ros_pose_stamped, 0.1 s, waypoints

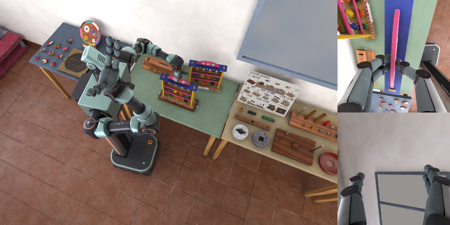R 320 -257 2090, 22 -31 93, 15 95 28, 126, tips 0 -75 146, 12 74 147, -12 74 147. L 381 423 1100, 3 11 -99, -15 -98 -11, 2, tips 0 9 145, 12 -10 146, -12 -10 146. Base. Camera 591 -562 2553, -13 42 -90, 97 25 -3
right_pose: {position: {x: 0.3201, y: -0.2573, z: 2.0896}, orientation: {x: 0.149, y: 0.122, z: -0.058, w: 0.980}}
right_gripper: {position: 0.1261}
right_thumb: {thumb_x: 0.0000, thumb_y: -0.0749, thumb_z: 0.1456}
right_index: {index_x: 0.0115, index_y: 0.0737, index_z: 0.1467}
right_middle: {middle_x: -0.0115, middle_y: 0.0737, middle_z: 0.1467}
left_pose: {position: {x: 0.3808, y: 0.4234, z: 1.1003}, orientation: {x: -0.995, y: 0.076, z: -0.012, w: 0.056}}
left_gripper: {position: 0.0019}
left_thumb: {thumb_x: 0.0000, thumb_y: 0.0092, thumb_z: 0.1448}
left_index: {index_x: 0.0115, index_y: -0.0097, index_z: 0.1461}
left_middle: {middle_x: -0.0115, middle_y: -0.0098, middle_z: 0.1463}
base: {forward: 0.0000, left: 0.0000, turn_left: 0.000}

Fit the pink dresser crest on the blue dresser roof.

right_pose: {position: {x: 0.3200, y: -0.2578, z: 2.0887}, orientation: {x: 0.146, y: 0.120, z: -0.058, w: 0.980}}
right_index: {index_x: 0.0115, index_y: 0.0736, index_z: 0.1468}
left_pose: {position: {x: 0.3808, y: 0.4237, z: 1.0997}, orientation: {x: -0.995, y: 0.081, z: -0.009, w: 0.054}}
left_gripper: {position: 0.0000}
left_thumb: {thumb_x: 0.0000, thumb_y: -0.0118, thumb_z: 0.1328}
left_index: {index_x: 0.0115, index_y: 0.0092, index_z: 0.1372}
left_middle: {middle_x: -0.0115, middle_y: 0.0081, middle_z: 0.1381}
base: {forward: 0.0000, left: -0.0001, turn_left: 0.000}
